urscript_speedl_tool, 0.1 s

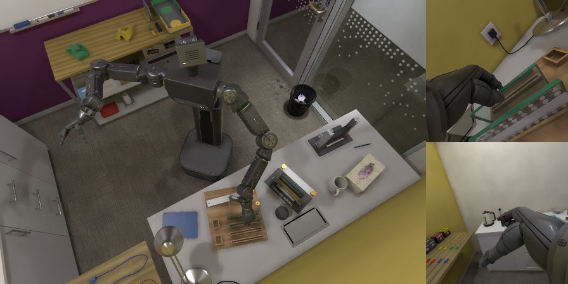R -656 995 485, 3 53 -85, -94 -27 -20, 81, tips 13 -10 103, 18 89 104, 3 90 105, -11 90 102, -24 88 86. L 153 1430 195, 4 98 -20, -18 20 96, 1, tips 12 -32 104, 20 -45 105, 4 -46 105, -8 -34 49, -18 -34 44. Base. Camera 2291, -2 90 43, 100 2 0

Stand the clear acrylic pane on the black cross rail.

speedl(in_tool([0.000, 0.000, 0.000, 0.00, 0.00, 0.00]), a=5) # right
rq_move(0) # right
set_thumb([0.000, 0.000, 0.000]) # right
set_index([0.000, 0.000, 0.000]) # right
set_middle([0.000, 0.000, 0.000]) # right
set_ring([0.000, 0.000, 0.000]) # right
set_little([0.000, 0.000, 0.000]) # right
speedl(in_tool([0.001, -0.024, -0.122, 0.00, 0.00, 0.00]), a=5) # left
rq_move(255) # left
set_thumb([0.000, 0.000, 0.000]) # left
set_index([0.000, 0.000, 0.000]) # left
set_middle([0.000, 0.000, 0.000]) # left
set_ring([0.000, 0.000, 0.000]) # left
set_little([0.000, 0.000, 0.000]) # left
set_base([0.000, 0.000, 0.00])
